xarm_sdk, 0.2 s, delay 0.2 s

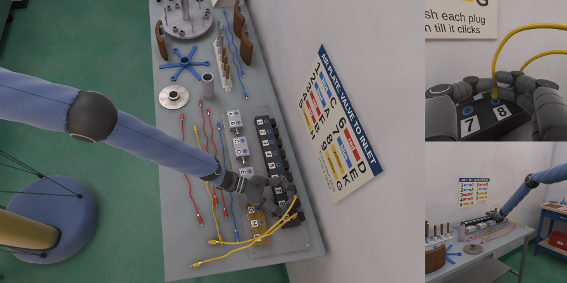R 28 -1357 84, -18 -98 -7, -98 18 -6, 3, tips 0 -16 159, 15 6 161, -15 13 160. Base. Camera -267 -1114 1041, 47 6 -88, 11 -99 -1
arm.set_servo_cartesian([27.5, -1357.1, 84.1, -138.9, -84.9, -141.5])
arm.set_gripper_position(17)
arm.move_thumb(0.0, -15.9, 158.7)
arm.move_index(15.2, 6.3, 160.5)
arm.move_middle(-15.2, 12.9, 159.6)
base.move(0.0, 0.0, 0.0)

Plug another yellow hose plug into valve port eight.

arm.set_servo_cartesian([26.4, -1356.7, 80.8, -139.6, -84.9, -140.8])
arm.set_gripper_position(0)
arm.move_thumb(0.0, -12.5, 157.0)
arm.move_index(15.2, 2.7, 158.6)
arm.move_middle(-15.2, 10.6, 158.6)
